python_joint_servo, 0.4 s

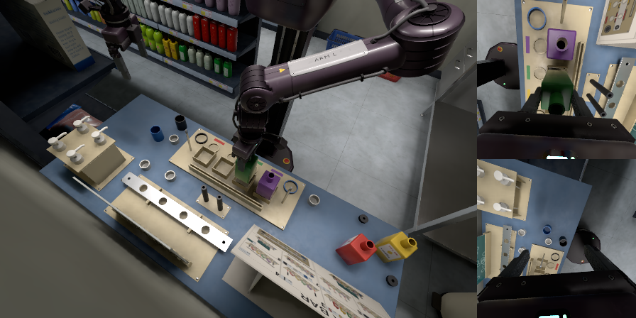R joints 129 54 -137 107 -70 16 -154, 465 -311 300, 0 0 -100, -93 -36 0, 110. L joints 86 28 -110 88 -68 -3 60, 489 124 142, 0 1 -100, 100 0 0, 56. Torso joints 893. Base. Camera 825 272 719, -48 -25 -84, -53 85 4
right.servo_j([2.252, 0.947, -2.389, 1.872, -1.226, 0.287, -2.691])
right.gripper.move(0.110)
left.servo_j([1.497, 0.486, -1.917, 1.536, -1.189, -0.061, 1.051])
left.gripper.move(0.056)
torso.move(0.893)
base.move(0.000, 0.000, 0.000)

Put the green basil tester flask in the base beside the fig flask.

left.servo_j([1.481, 0.481, -1.923, 1.520, -1.173, -0.070, 1.041])
left.gripper.move(0.046)
